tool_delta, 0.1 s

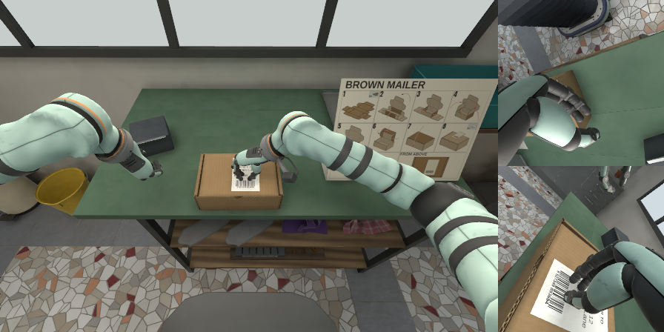R -9 467 329, -8 100 2, -98 -8 21, 10, tips 13 28 104, 18 51 106, 3 51 105. L -239 386 321, -18 61 78, -54 -72 44, 19, tips 12 -24 104, 18 -55 105, 4 -55 106. Base. Head 0 47. Camera 1407, 0 79 62, 100 0 0

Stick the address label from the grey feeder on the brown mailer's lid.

R507497508500500500499t500500500i500500500 L500500499500500500501t500501500i500499500m500500500 B500500500 E499500
